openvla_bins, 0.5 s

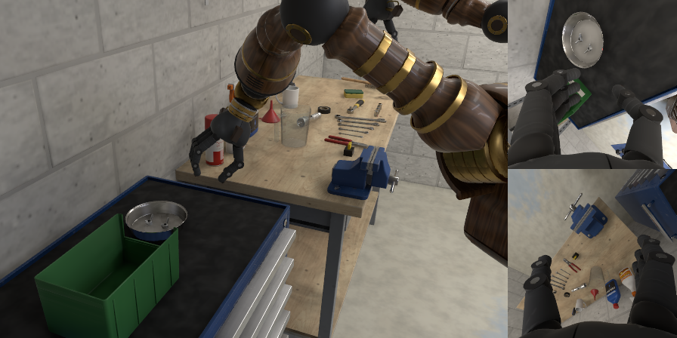R 338 -335 1298, -2 90 43, -92 15 -36, 126, tips 0 -75 145, 23 74 147, 0 74 147, -23 74 147. L -105 1 1061, -50 82 27, 84 37 40, 50, tips 0 41 145, 23 -27 147, 0 -27 147, -23 -27 147. Camera 639, 2 -90 -43

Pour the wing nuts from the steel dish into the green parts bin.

128 128 128 128 128 128 255 128 128 128 128 128 128 128 128 128 128 128 128 80 169 166 118 126 167 56 128 116 126 128 135 127 128 135 127 128 135 127
